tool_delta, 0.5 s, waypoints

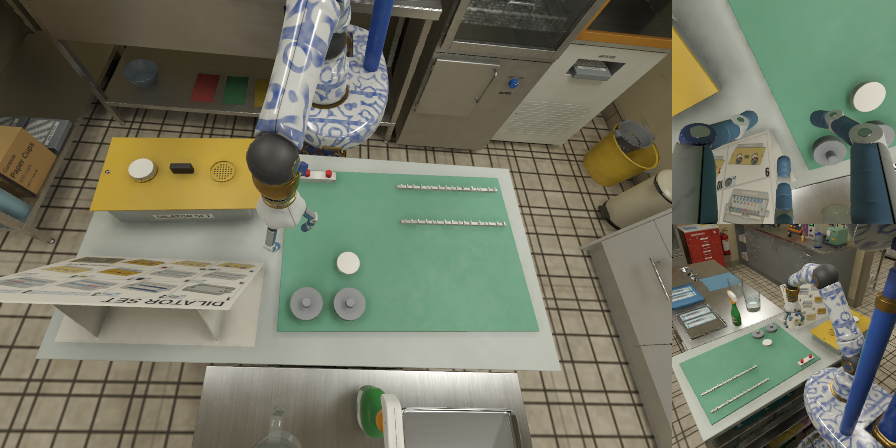R -62 612 266, 0 100 1, 61 1 -80, 68, tips 0 -42 147, 36 21 146, -37 21 146. Base. Camera 732, 7 91 42, 100 -8 0

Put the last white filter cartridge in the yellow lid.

R572599510499500495501t500500500i500500500m500500500 B500500500
